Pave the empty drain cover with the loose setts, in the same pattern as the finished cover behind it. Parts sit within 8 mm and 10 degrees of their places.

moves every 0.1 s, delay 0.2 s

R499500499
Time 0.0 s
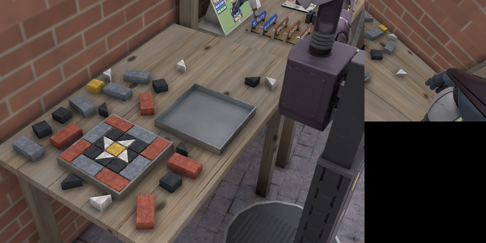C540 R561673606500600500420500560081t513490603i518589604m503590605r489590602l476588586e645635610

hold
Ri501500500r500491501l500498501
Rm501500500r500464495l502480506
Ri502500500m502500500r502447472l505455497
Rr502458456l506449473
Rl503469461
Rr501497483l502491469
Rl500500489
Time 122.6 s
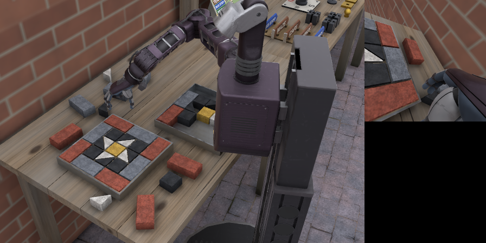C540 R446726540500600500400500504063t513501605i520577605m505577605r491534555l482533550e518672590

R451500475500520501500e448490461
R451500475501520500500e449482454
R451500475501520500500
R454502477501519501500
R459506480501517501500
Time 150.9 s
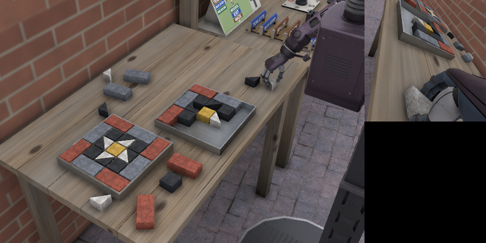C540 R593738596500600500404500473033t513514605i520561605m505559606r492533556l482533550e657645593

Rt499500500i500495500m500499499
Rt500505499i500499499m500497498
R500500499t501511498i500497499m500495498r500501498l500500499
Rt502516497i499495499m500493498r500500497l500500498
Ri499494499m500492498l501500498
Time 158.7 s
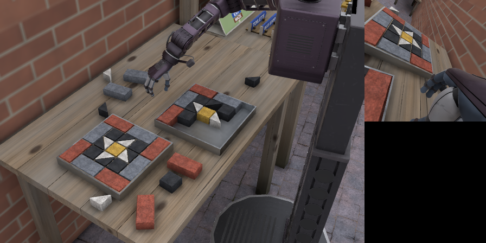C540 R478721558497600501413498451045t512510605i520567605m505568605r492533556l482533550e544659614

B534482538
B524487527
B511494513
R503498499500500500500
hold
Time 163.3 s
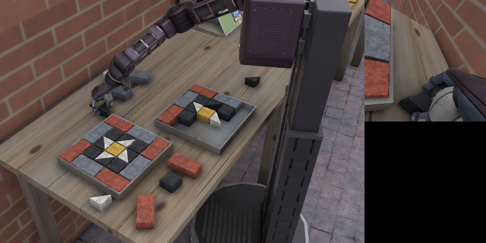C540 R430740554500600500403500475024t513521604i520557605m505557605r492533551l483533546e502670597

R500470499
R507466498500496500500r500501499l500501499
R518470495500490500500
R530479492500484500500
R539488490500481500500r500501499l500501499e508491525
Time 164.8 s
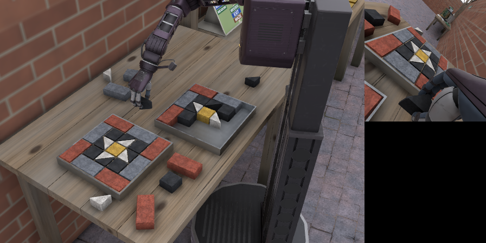C540 R472724543499600500444500417024t513521604i520557605m505557605r491536547l482535543e511660621

R544499488500479499500
R544500488500479499500e496494498
R544500488500479500500
R544500488500479500500
R543500488500480499500
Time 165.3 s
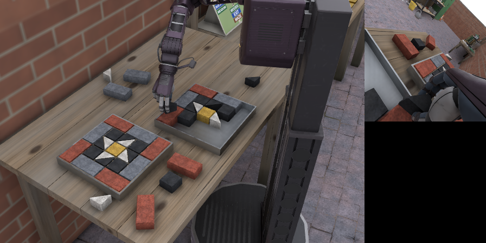C540 R491724538499600500474499404024t513521604i520557605m505557605r491536547l482535543e511658622

R541501489500481499500
R535503490500483500500
R529505492500486500500
R521506494501490499500
R514506496501493499500
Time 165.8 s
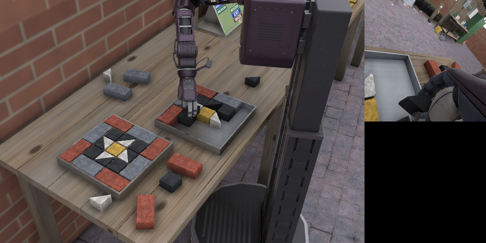C540 R512724532499600499507499400024t513521604i520557605m505557605r491536547l482535543e508659618

R507505497500496500500
R503503498500498500500
hold
hold
hold
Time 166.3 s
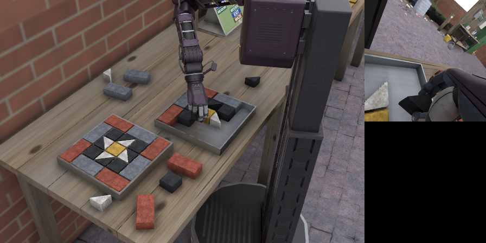C540 R518727531500600500519500402024t513521604i520557605m505557605r491536547l482535543e507661615

R500499499
R500502499
R499509500500500499500
R499515500
R500517500
R501517499
R500517499
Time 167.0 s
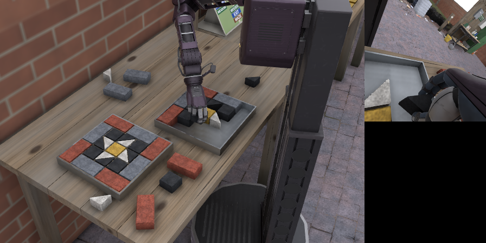C540 R518730531501600500519500402024t513521604i520557605m505557605r491536547l482535543e507662615

R500515499
R500512499
R501507499
hold
hold
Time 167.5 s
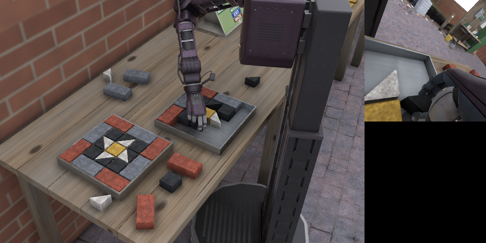C540 R518738531501600500519499402024t513521604i520557605m505557605r491536547l482535543e509666613

hold
Rt500507499i499497500m500497499
R500499499t500501500i500499500m500499500
Rt500498500i500502500m500502500
R500497499t500496500i500504500m500504500
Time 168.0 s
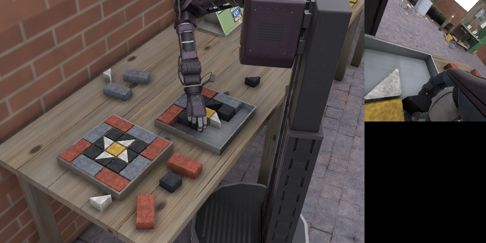C540 R518739531501600500519500402024t513520604i520557605m505557605r491536547l482535543e509667613

R500492499t500490500i500511500m500511500r500500501l500500501
R500486499t500482500i500519500m500519500r500497503l500500503
R498478501501501500500t500485500i500515500m500515500r500499505l500499503e495485505
R495472506500502500500r500499503l501498505e495477510
R485474519500504500500t500498500r500500502l501498503e500470519
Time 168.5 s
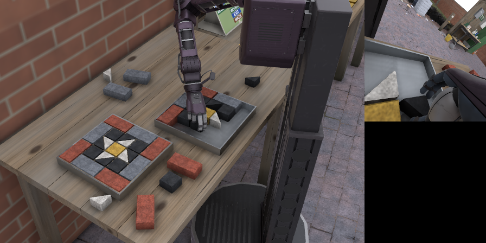C540 R518736531501600500519500402047t512509605i520569606m505569606r491535548l481535544e508665614

R475482531500506500500r500500502l501499502
R467491540500507500500l500500501
R464496543500507500500r500500502l500500502
R463499545501508500500r500500502e519482526
R463500544501508500500e524494526
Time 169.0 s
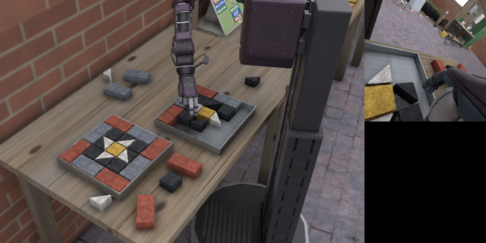C540 R509726543501600500511499401064t512501605i520577606m505578605r491534553l482533549e509651623

R464500546500508500500r500500501e525500523
R464500545500507500500
R464500545500507500500
R462500545501507501500
R463500545501508501500
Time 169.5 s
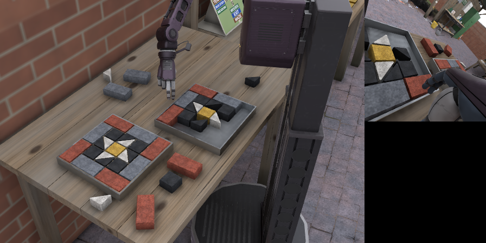C540 R491726566501600499498499400063t512501605i520577606m505578605r491534555l482533550e520646635

R464500544501508501500
R464500545500508500500
R464500545500507500500e494505495
R465502542501507500500
R468504538501507501500
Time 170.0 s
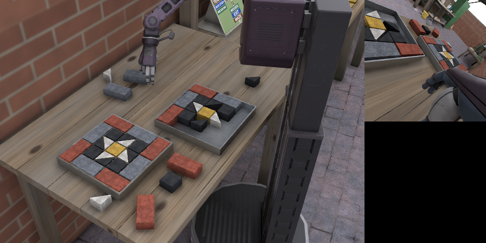C540 R472726589500600499484500401063t512501605i520577606m505578605r491534555l482533550e525649637

R475510530501506501500
R481513523501505501500
R489514513
R495512506501502500500
R499507501
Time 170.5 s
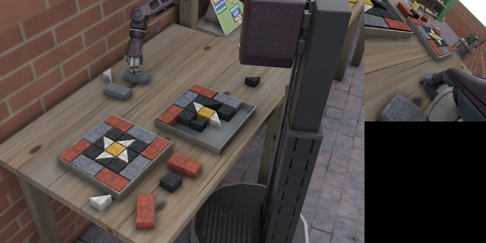C540 R458729607500600499474499403063t512501605i520577606m505578605r491534555l482533550e520654632

hold
hold
hold
R501508500t500503500i500496500m500495500
R501516500
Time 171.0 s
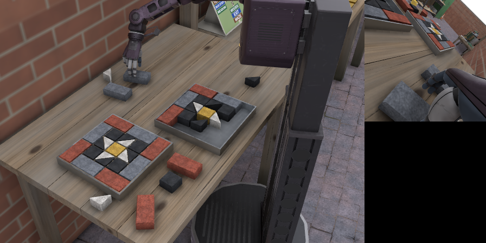C540 R457733609500600500472500404063t512501605i520577606m505578605r491534555l482533550e518657630

R501516499500501500500i500496500m500495500
R500509499t500503500i500496500m500495500
Ri500496500m500495500
R501500499t500503500i500496500m500495500
Rt500503500i500495500m501500500
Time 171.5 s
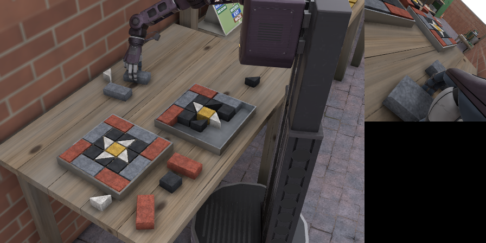C540 R457738610500600500472500404053t512505605i520572606m505571605r491534555l482533550e517661627

Ri500495500m500501500
Rt500503500i500501500
Rt500503500
Rt500503500
Rt500499500
Rt500505499i499496499m500496499l500500499
Rt501513498i499493499m500493498r500500498l501500498
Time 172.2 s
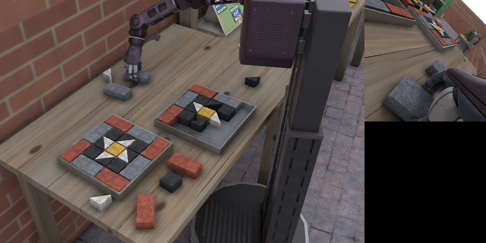C540 R457738610500600500472500404047t512510605i520569605m505570605r491533555l482533550e517661627

Rt501518497i499491499m500491498
Rr500500497l501500498
Rt501518497i499489499m500489498l501500498
Rr500500498
Rr500500498l500500498
Rr500500498l500500498
hold
Rt501519497r500501498l500500498
R501498499
R501492499
R501485499
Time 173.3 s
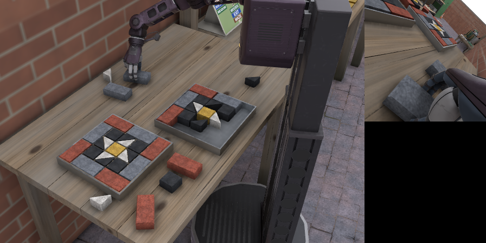C540 R457738609500600500472500404045t512511604i520568605m505568605r492533550l482533545e517661627

R501474499i500491499m500491498r500501499l500501499e505481513
R503466496500498501500e507477516
R514467486500493501500e510476518
R527476474500488500500e513481517
R537486465500485499500r500501499l500501500e512486514
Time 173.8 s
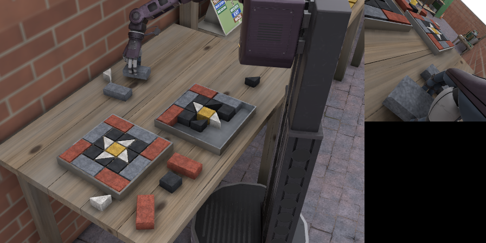C540 R457730609500600500472500404045t512511604i520568605m505568605r492535548l482534543e519655631

R541493461500483500500e511491511
R542497460500483500500e510495508
R543498459500483500500e504496504
R543498459499483499500e502497502
R543498459499483499500e498498499
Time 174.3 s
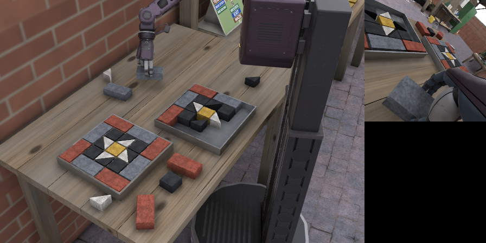C540 R473724593499600501497501400045t512511604i521568605m505568605r492536547l482535543e525648638

R542498459500483500500e494499496
R542499459500483500500e490500493
R542498459500483500500
R543498459499483499500
R543498459499483499500
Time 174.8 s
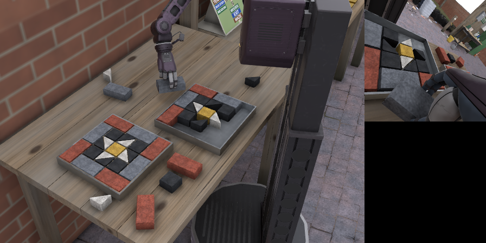C540 R494724573499600500526501404045t512511604i521568605m505568605r492536547l482535543e523647637

R543499460500483499500e477505478
R543499459500483500500e473505472
R542498459500483500500
R542498459500483500500
R542498460500483500500
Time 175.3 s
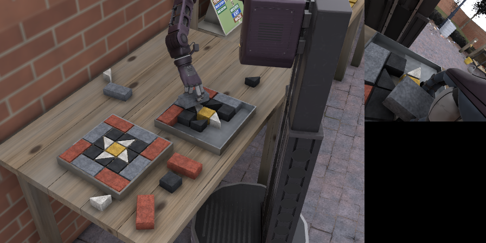C540 R515724553500600500554500416045t512511604i521568605m505568605r492536547l482535543e513649627

R540499462500484500500
R537500465499485499500
R531502471499488500500
R526504476500490500500
R518505483500493500500t502519497
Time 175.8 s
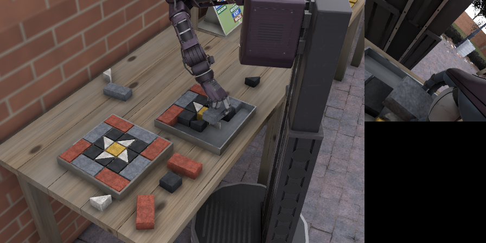C540 R534724533500600500575500434045t512511604i521568605m505568605r492536547l482535543e501657606

R510506490500495500500e501512486
R504504496
R501501499500499500500
hold
hold
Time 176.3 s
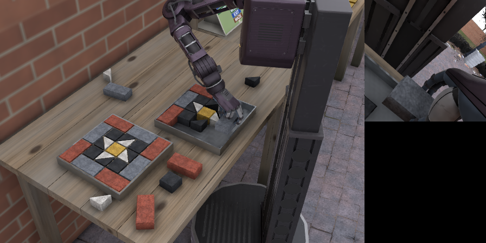C540 R542727526499600500583501444045t513511604i521568605m505568605r492536547l482535543e499664596

R500501498
R500505498
R501510498501500500500
R500513499
R500512500e506511501
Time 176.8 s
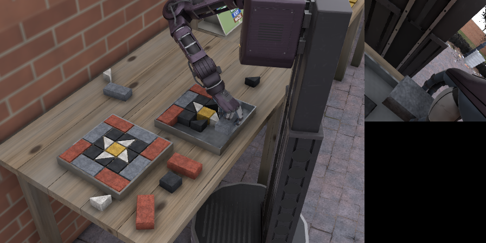C540 R542728525500600500583500444045t513511604i521568605m505568605r492536547l482535543e499665595

R500510500e507511504
hold
R501501499
hold
hold
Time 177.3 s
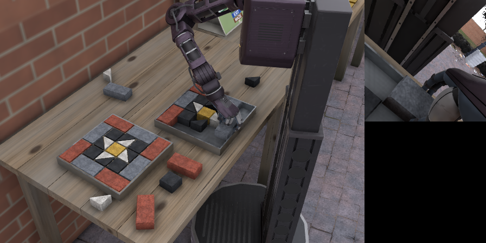C540 R542734525500600501583501444045t513511604i521568605m505568605r492536547l482535543e502669595

R500500499t501510499i499495500m499495500
R500499499t500499500i500499500m500499500
Rt500498500i500502500m500502500
R500496499t500496500i500504500m500504500
R500492500500501500500t500491500i500509500m500509500r500500501l500500501
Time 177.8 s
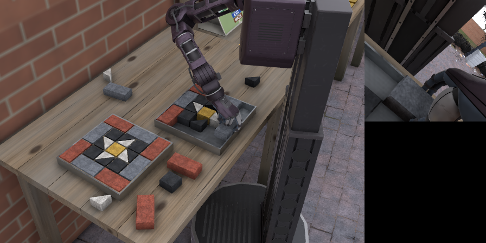C540 R542734525500600501583501444046t513510605i520569605m505569605r492536547l482535543e502670595

R498487501500503500500r500499503l501498503
R489484506500506500500t500495500r500497504l501498504
R478484512500510500500r500499505l500499502
R466487518500514500500l500500501
R458492522500517500500r500500503l500500501
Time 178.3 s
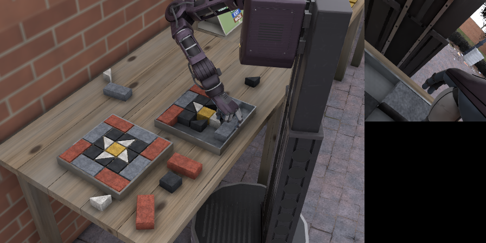C540 R540729526500600500580501440063t513501605i520577605m505577605r492534550l482533546e501667598

R452497526500519500500
R449500527500520500500r500500502l500500501
R448500527500520500500l500500501
R447500528500520500500l500500501
R447500528500520500500l500500501e513490521
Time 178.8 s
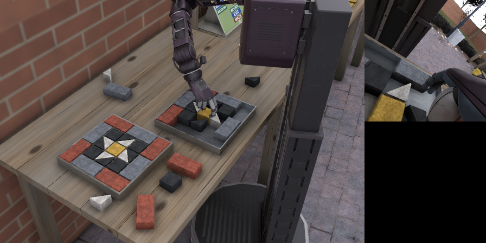C540 R520726538500600500560500420064t513501605i520577605m505577605r492534554l482533547e507658616

R448500528500520500500l501500502
R447500527501520501500
R448500527501520501500
R449500527501520500500
R449500528500520500500e502499502
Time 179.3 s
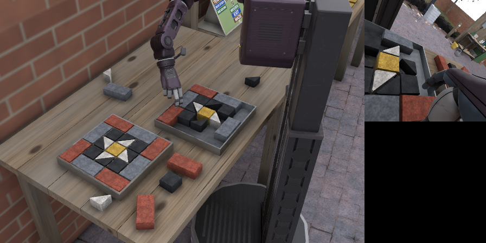C540 R493726553500600500528500404064t513501605i520577605m505577605r492534555l482533550e513654626

R449500528500520501500e499500499
R447499528500520501500e496500496
R449500527501520500500e494502493
R449500526501520501500e491503489
R452502525500519501500e490505486
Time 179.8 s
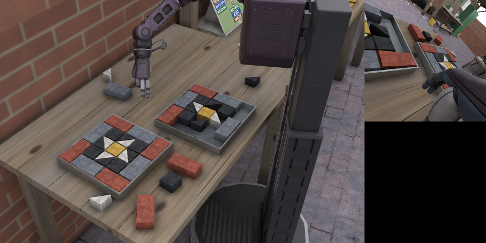C540 R467726568501600500494500400064t513501605i520577605m505577605r492534555l483533550e514654627

R456505523500518501500
R464510518501515501500
R474514513501512501500
R484514507501509500500
R493512503501506500500
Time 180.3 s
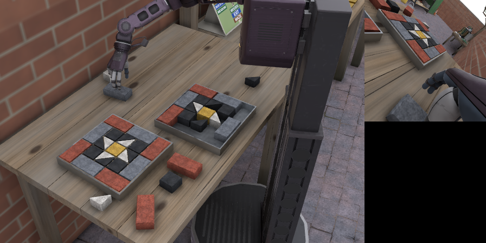C540 R444728581500600499463500407064t513501605i520577605m505577605r492534555l483533550e509657619

R498507500
hold
hold
hold
hold
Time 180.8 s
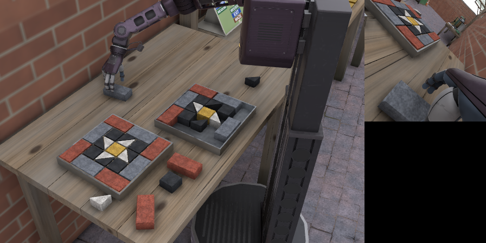C540 R439733584500600500454500411064t513501605i520577605m505577605r492534555l483533550e507661615

R501508498t500504500i499495500m500495500
R502516498500500501500
R502516498t500504500i500495500m500495500
R501508500t500504500i500495500m500495500
Rt500504500i500495500m500495500
R500500499t500504500i500495500m500495500
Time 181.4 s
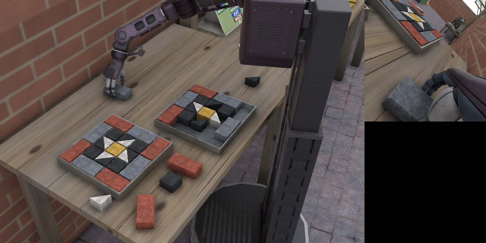C540 R440738583500600500455500411055t513505605i520572605m505572605r492534555l483533550e507664612

Rt500504500i501500500m500501500
Rt500504500i500501500m500501500
Ri500498500m500497500
Rt500511499i499493500m500493499r500500498l500500498
Rt500517498i499490499m500490498
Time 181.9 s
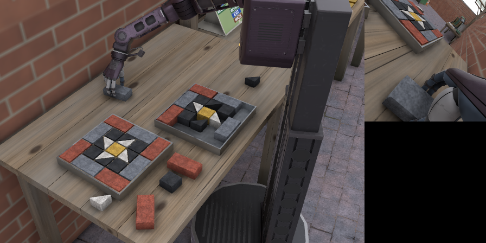C540 R440738584500600500455500411048t513509605i520570605m505570605r492534555l483533550e507665612

Rt501518498r500500497l500500498
Rt501519497i499490499m500490498l500500498
Rr500500498
Rr500500498l500500498
R501496499i499490499r500500498
R501490499
R501480499r499500498l500501498
R501469499
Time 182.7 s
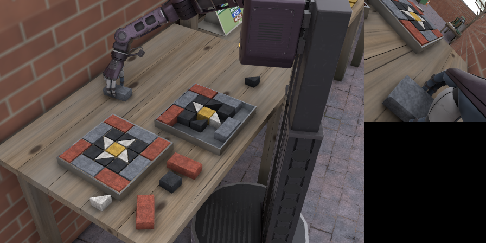C540 R440738584500600500455500411045t513510605i520568605m506568605r492534551l482533546e507665612

R509466493e504474523
R521471481500501500500m499490498r500501498l500501499
R535481470500502500500
R542489464500502500500
R545495461500502500500e502478510
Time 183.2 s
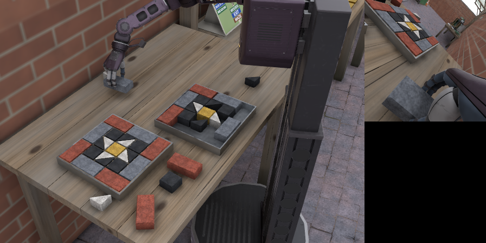C540 R443726581499600500454500411045t513510605i520568605m505568605r491534548l482534544e509655621

R546498460499502499500e496478502
R547498460499503499500e495482499
R548498460
R548498460499502499500
R547499461499503499500
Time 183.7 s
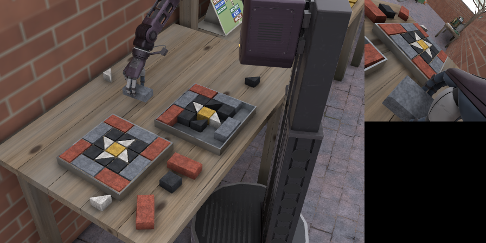C540 R464724563499600501451500413045t513510605i520568605m505567605r492535547l482535543e510644626

R545498462500503500500
R544498461500503501500
R542498463
R540499465500502500500
R536501469500502500500
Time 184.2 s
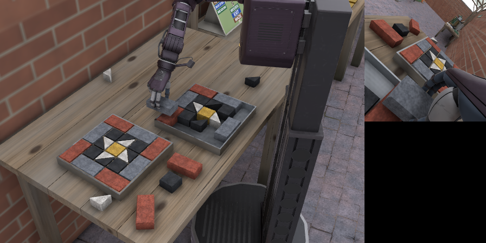C540 R487724543500600500447500415045t513510605i520568605m505567605r492535547l482535543e513658624

R530503474500502500500e499524481
R523505481e500518484
R515506488e501513489
R508505493e502508494
R503503497e501503498
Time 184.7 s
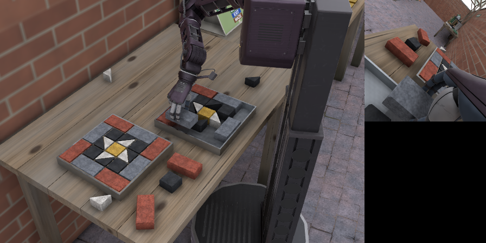C540 R503725529499600500444500417045t513510605i520567605m505567605r492535547l482535543e513672615

Rt499519497i500490499r500501499e500500499
hold
hold
R501501499500501500500
R501504499
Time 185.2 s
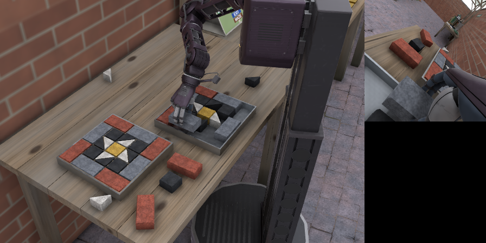C540 R505727527499600500444500417045t512510605i520567606m505568605r492536547l482535543e514674614

R500509499
R500513499t502519497
R500513499
R501510499
R501505499
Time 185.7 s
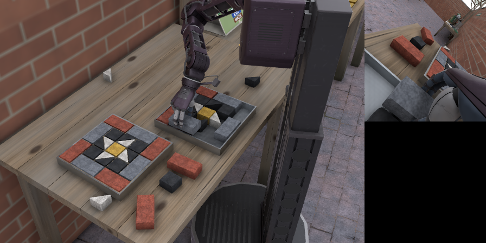C540 R504731527500600500444500417045t512510605i520567606m505568605r492536547l482535543e515676613

hold
hold
R500500499t501510499i499495499m500495499
R500499499t501500500i500499500m500499500
Rt500498500i500502500m500502500
